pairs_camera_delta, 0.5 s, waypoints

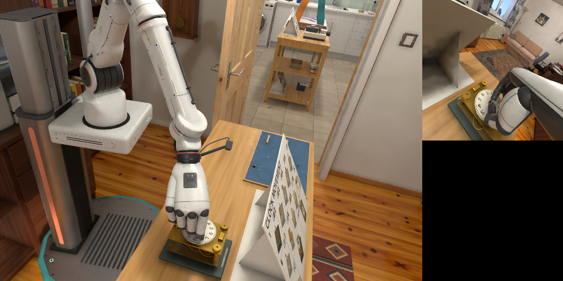R -37 249 796, -2 86 51, 7 51 -86, 1, tips 25 49 153, 26 78 155, 9 64 88, -14 61 79, -31 59 72. Base. Camera 1537, 10 -84 -54

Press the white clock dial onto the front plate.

position x=+0 y=+2 z=+2 rotation rx=+0.4 ry=-0.5 rz=+0.5 grip=-1 thumb thumb_x=+1 thumb_y=+18 thumb_z=-6 index index_x=+3 index_y=-14 index_z=-7 middle middle_x=+0 middle_y=+0 middle_z=+0 ring ring_x=+0 ring_y=+0 ring_z=+0 little little_x=+0 little_y=+0 little_z=+1 | base forward=+0 left=+0 turn_left=+0.0
